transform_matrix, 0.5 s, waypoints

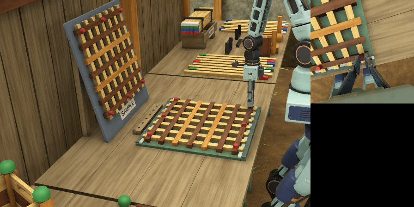R 271 -136 64, 0 0 -100, 0 -100 0, 16. Base. Camera 27 1605 873, 34 -84 -42, -93 -35 -6
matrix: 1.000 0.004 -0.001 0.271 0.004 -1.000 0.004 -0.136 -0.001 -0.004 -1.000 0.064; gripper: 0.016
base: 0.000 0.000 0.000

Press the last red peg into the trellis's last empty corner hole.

matrix: 1.000 0.005 -0.002 0.271 0.005 -1.000 0.005 -0.136 -0.002 -0.005 -1.000 0.049; gripper: 0.008
